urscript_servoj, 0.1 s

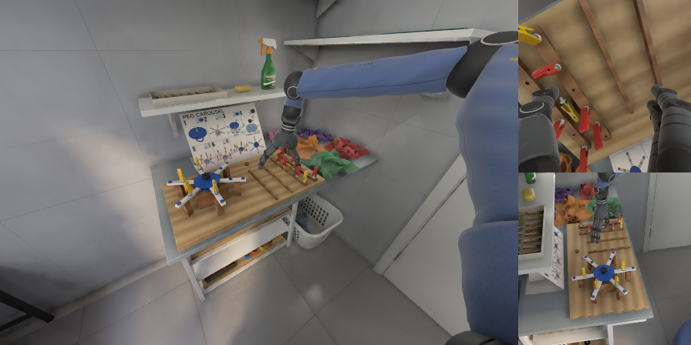R joints 118 39 -117 99 -71 23 67, 807 -233 67, 2 13 -99, 14 98 13, 152, tips 0 -91 176, 15 90 178, -15 89 179. Torso joints 483. Base. Head -10 35. Camera 143 -21 516, 80 -14 -58, -17 -99 0
servoj([2.0656, 0.6889, -2.0483, 1.7256, -1.2353, 0.3964, 1.1659])
rq_move(0)
set_thumb([0.000, -0.091, 0.176])
set_index([0.015, 0.090, 0.178])
set_middle([-0.015, 0.089, 0.179])
set_torso([0.483])
set_base([0.000, 0.000, 0.0000])
set_head([-0.1714, 0.6100])

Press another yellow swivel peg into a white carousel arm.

servoj([2.0598, 0.6896, -2.0519, 1.7269, -1.2288, 0.3901, 1.1664])
rq_move(1)
set_torso([0.484])
set_head([-0.1689, 0.6110])
